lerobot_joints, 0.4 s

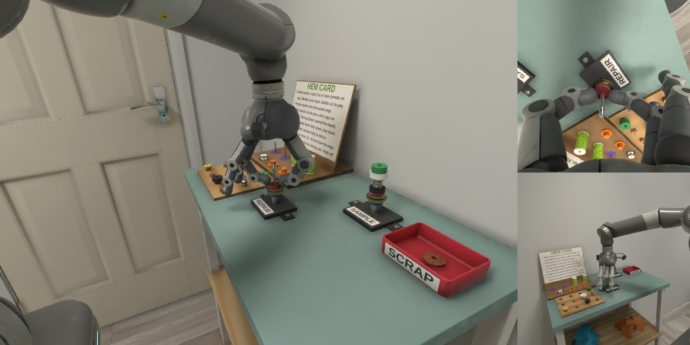R joints 37 20 64 94 -46 92 -132, 547 123 55, 0 0 -100, -71 71 0, 16, tips 0 -22 159, 30 95 176, 0 17 160, -30 95 176. Torso joints 488. Base. Camera 293 -341 300, 40 84 -38, 89 -46 -8
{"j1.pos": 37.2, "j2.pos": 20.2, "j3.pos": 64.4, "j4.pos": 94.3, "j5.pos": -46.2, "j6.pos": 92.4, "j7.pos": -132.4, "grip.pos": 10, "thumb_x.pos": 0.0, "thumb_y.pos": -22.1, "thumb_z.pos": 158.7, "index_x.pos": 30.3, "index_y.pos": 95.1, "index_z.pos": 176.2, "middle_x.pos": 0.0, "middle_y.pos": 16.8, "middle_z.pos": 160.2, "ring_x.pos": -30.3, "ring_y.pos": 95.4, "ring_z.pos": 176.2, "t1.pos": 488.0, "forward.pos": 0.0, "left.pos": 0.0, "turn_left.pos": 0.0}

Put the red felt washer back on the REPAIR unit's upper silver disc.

{"j1.pos": 37.2, "j2.pos": 20.2, "j3.pos": 64.4, "j4.pos": 94.3, "j5.pos": -46.2, "j6.pos": 92.3, "j7.pos": -132.4, "grip.pos": 14, "thumb_x.pos": 0.0, "thumb_y.pos": -25.6, "thumb_z.pos": 158.7, "index_x.pos": 30.3, "index_y.pos": 95.7, "index_z.pos": 176.1, "middle_x.pos": 0.0, "middle_y.pos": 20.0, "middle_z.pos": 160.6, "ring_x.pos": -30.3, "ring_y.pos": 95.1, "ring_z.pos": 176.4, "t1.pos": 488.0, "forward.pos": 0.0, "left.pos": 0.0, "turn_left.pos": 0.0}
